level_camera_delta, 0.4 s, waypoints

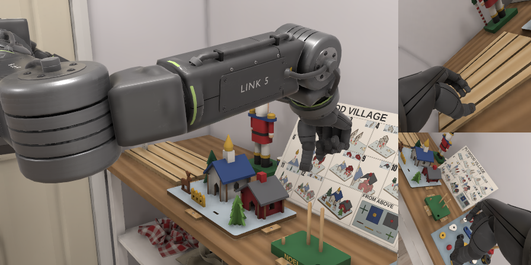R 166 233 617, 0 100 0, 56 0 83, 24, tips 13 14 91, 14 65 91, 5 36 62, -9 34 55, -18 33 50. L -215 414 1426, 3 100 1, -83 3 -56, 20, tips 13 -23 104, 20 -55 105, 5 -55 105, -8 -34 55, -18 -33 50. Base. Camera 1280, -1 27 96, 100 4 0

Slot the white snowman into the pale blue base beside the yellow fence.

R500500500500500500501t500500500i500500500m500500500r500500500l500500500 L491509663502502499500t500501500i500500500m501500500r500500499l500500500 B500500500
